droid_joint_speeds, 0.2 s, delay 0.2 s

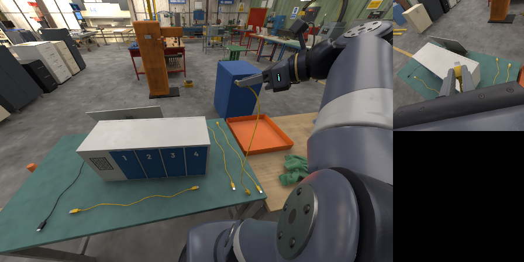R joints 38 -4 78 61 93 107, 413 -32 547, 61 63 -48, 72 -69 0, 15. Torso joints 535. Base. Head -4 42. Camera 23 147 707, 74 -5 -67, -7 -100 0

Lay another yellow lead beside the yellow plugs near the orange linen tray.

[-0.10, 0.25, -0.07, -0.17, -0.54, 0.16, 1.00, 0.000, 0.000, 0.000, 0.00, 0.00, 0.00]
